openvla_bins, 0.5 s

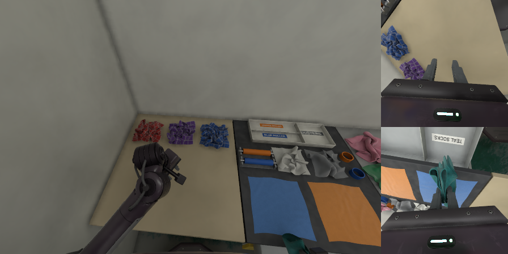R 380 418 521, 16 32 93, -98 18 10, 11. L -68 174 605, 20 46 87, -63 74 -24, 34. Base. Head 0 49. Camera 1600, 0 -66 -75

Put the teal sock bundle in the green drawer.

170 179 141 90 132 159 19 128 128 128 128 128 128 79 128 128 128 128 128
